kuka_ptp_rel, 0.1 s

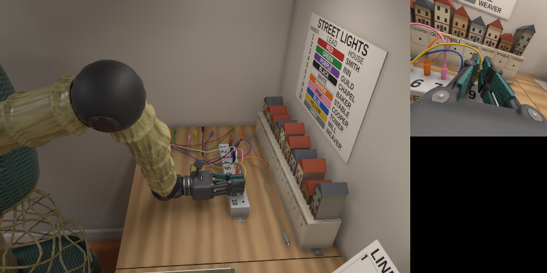R joints 121 31 16 121 -4 88 151, 806 -326 87, 97 -25 0, -25 -97 -1, 9. Torso joints 556. Base. Camera 483 -939 718, 27 79 -55, 95 -32 1

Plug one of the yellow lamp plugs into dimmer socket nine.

PTP_REL {A1 -0.29, A2 0.03, A3 -0.01, A4 -0.12, A5 -0.17, A6 0.13, A7 0.08}
GRIP(0.1)
